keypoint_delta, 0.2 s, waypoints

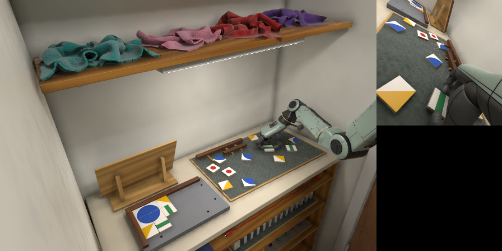R 382 758 1072, 0 100 0, -100 0 4, 26, tips 22 25 129, 22 88 130, 8 52 80, -14 49 72. Camera 769, -3 48 88, 100 6 0

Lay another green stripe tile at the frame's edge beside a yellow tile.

R493468496486500500515500498t500506498i501492498m500500497r500501498
